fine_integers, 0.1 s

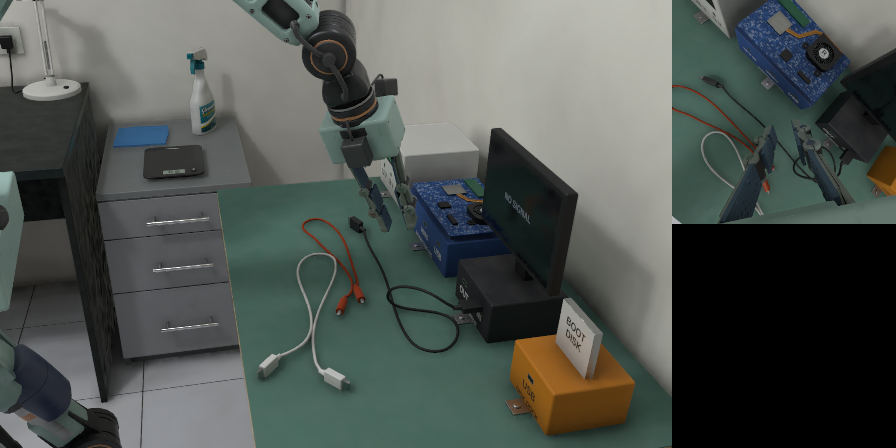R 628 -83 111, 38 7 -92, 77 -58 28, 27. Base. Camera 272 -929 587, 26 84 -47, 96 -30 1
62798,-8276,11112,26248,13815,5657,2703,0,0,0

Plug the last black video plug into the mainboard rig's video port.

62285,-6060,10979,24951,15685,6335,2703,-6,0,0
